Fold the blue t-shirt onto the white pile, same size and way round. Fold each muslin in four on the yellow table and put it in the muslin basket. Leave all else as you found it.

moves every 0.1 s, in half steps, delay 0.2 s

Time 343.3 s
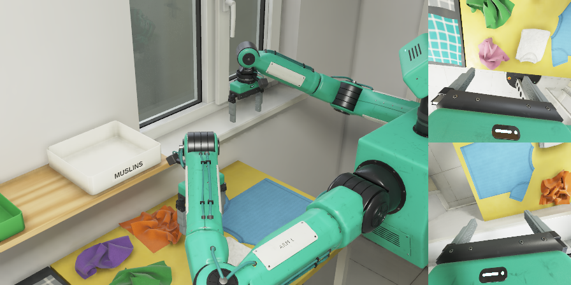C529 R526703657501600500426500433110e611685656 L492708518500600500574500567110e502682431

hold
hold
hold
hold
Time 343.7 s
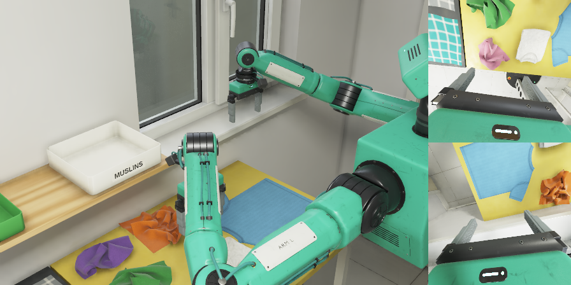C529 R526703657501600500426500433110e611685656 L492708518500600500574500567110e502682431

Le498502501
Le496512508
Le496518508
Le495526511
Le495534513
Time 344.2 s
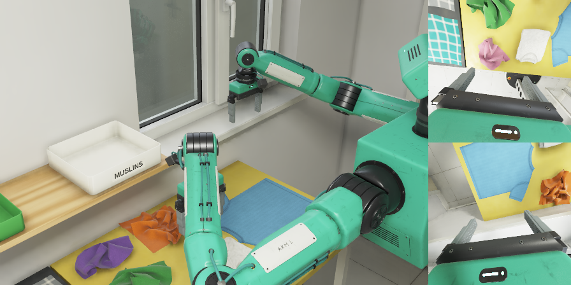C529 R526703657501600500426500433110e611685656 L492708518500600501574499567110e502685431

R504498499500500500460 L506498501500500500460e492530517
R514500495500500500460 L514498510500500500460e493484505
R525504490500500500460e518506512 L524498517500500500460e496426491
R535506488500500500460e528506520 L536498524500500500460e488466511
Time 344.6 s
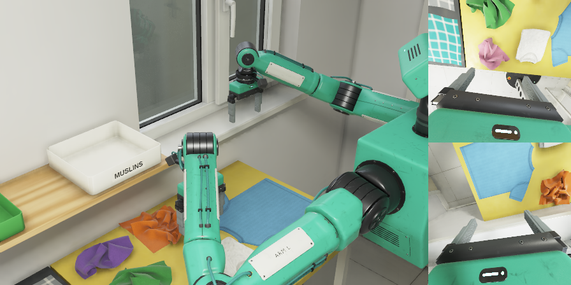C529 R526703657501600500426500433106e611685656 L492708519500600501574499567102e501692434

R543506485500498500470e536504524 L544500533500498500474e473538545
R548512482e545500530 L548504542e465558565
R553516478e553492534 L553504549e463548574
R561518475e558486535 L561506550e464536578
